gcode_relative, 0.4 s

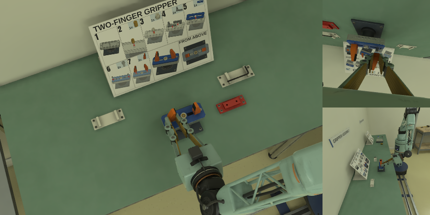R 857 386 128, 73 -54 -42, 59 81 0, 21. Base. Camera 680 740 1244, 20 -31 -93, -85 -52 -1

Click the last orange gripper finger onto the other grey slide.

G91 G1 X1.1 Y-0.9 Z-4.1 A0.9 B0.6 C-0.5 S0.0
